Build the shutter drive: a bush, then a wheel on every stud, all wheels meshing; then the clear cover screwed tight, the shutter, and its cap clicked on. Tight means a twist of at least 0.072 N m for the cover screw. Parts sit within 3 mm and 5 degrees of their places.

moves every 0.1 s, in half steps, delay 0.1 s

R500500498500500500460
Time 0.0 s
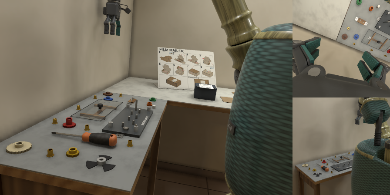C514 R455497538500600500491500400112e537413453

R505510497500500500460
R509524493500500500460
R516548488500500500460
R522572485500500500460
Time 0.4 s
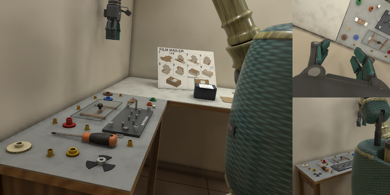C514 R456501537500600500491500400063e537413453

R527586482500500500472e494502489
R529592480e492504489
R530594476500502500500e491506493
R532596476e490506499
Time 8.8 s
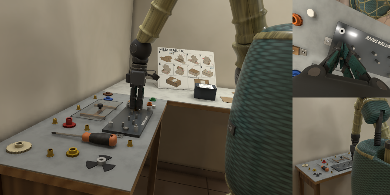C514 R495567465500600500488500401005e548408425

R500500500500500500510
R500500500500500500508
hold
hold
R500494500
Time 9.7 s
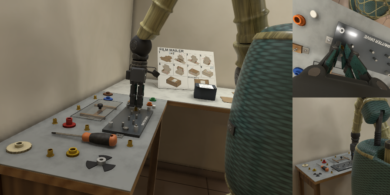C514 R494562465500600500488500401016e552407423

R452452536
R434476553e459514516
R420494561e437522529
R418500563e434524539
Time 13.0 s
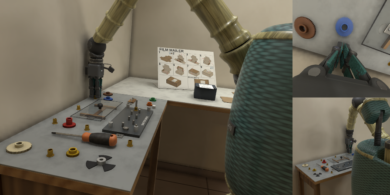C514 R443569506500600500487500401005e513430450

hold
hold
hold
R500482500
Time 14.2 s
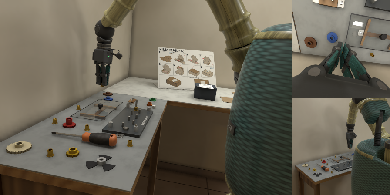C514 R454551495499600500465500406005e526420435

R569500441498536498500
R569500439498534500500e551476455
R567500441500534500500e560468476
R569500441498536498500e568464494
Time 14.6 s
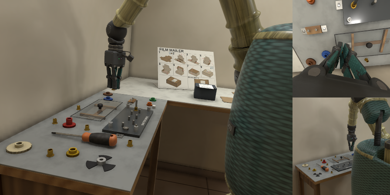C514 R469551483499600501441500419005e536416421

R567500441498536498500e568468492
R567500441500536500500e567472485
R569498441500534500500e567472485
R571500440498528500500e568474488
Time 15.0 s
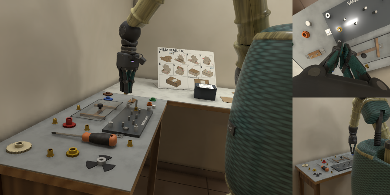C514 R484551470500600501421500438005e550409418

R569508439498520500500e564476501
R553526453e533486511
R533542470498502498500e496498514
R514546486
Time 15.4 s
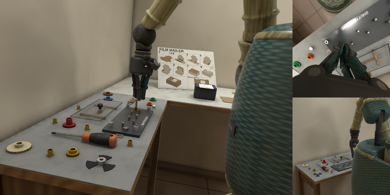C514 R498555459499600501414500448005e563404417

R505536495
R502518498
R500506500
hold
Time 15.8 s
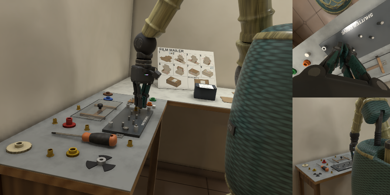C514 R499561457500600500414500448005e558405420

hold
R498500500
R498502500
R498506500
R500510500
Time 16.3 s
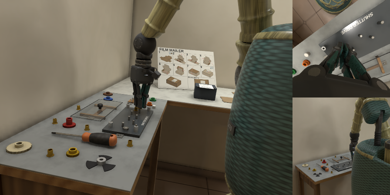C514 R498562457500600500414500448005e557405420

R500510500
R500510500
R498514500
R498512500
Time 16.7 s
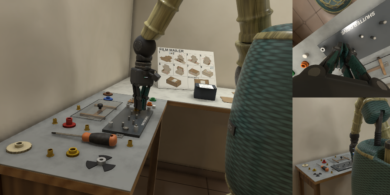C514 R498564457500600500414500448005e555406421

R500510500
R500512500
R500510500
hold
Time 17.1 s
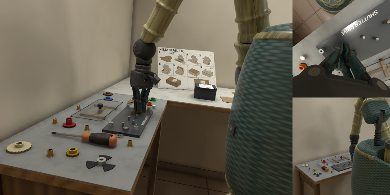C514 R498566457500600500414500448005e553407423

hold
R498502500500500500510
R498502500500500500508
hold
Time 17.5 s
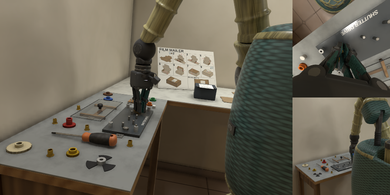C514 R498566457500600500414500448012e553407423

hold
R502490498
R502472498
R496452499500498500516
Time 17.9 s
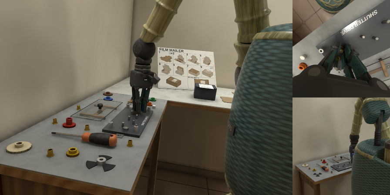C514 R498565457500600500414500448014e553407423

R486434500500494500500
R467436501500484500500
R445456504500474500500
R426480505500468500500
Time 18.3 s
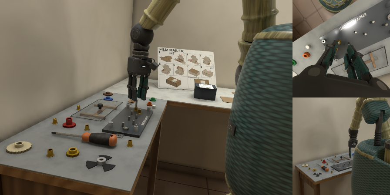C514 R493552457500600500419500441030e562404418

R419494504500464500500
R421500503500464500500
R423500503500466500500
R421500505500464502500
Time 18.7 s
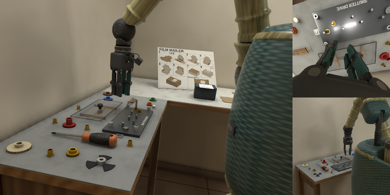C514 R476551458501600500437500422030e554406425

R421500505500464502500e453518534
R422500505500466500500
R421500503500466500500
R417500502500466502500
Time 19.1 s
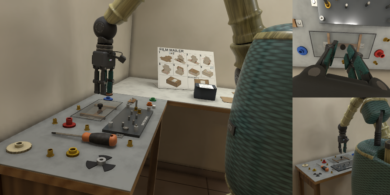C514 R458551459501600500461500408030e544410433

R415500504500468502500
R421504505500476502500
R429512504
R451520501
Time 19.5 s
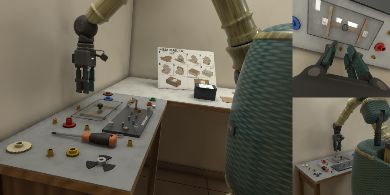C514 R440552460500600500480500402030e532416440

R478530499
R496528499502500502500
R500514500
hold
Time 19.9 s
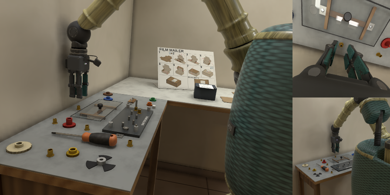C514 R436557460500600500480500402030e525420441

R502500500500500500500
R502500500
R500506500500500500492
R500518498
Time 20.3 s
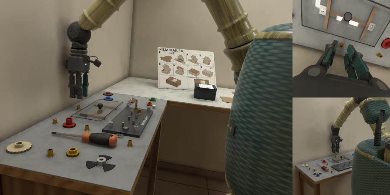C514 R436557460500600500480500402030e525420441

R500532498
R500544500
R500542500
R500534500
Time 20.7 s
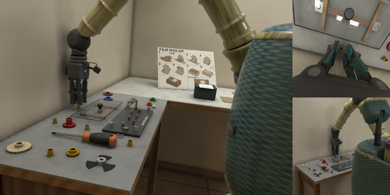C514 R436565460500600500480500402022e522423442

R500520500
hold
hold
R500500500500500500478
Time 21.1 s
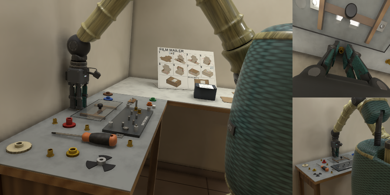C514 R436569460500600500480500402022e519425442

hold
hold
hold
hold
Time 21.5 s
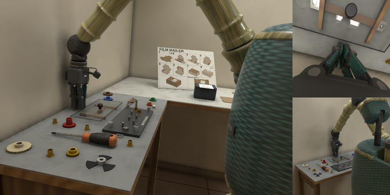C514 R436569460500600500480500402005e519425442

hold
hold
R500482498
R502462498
R506440499
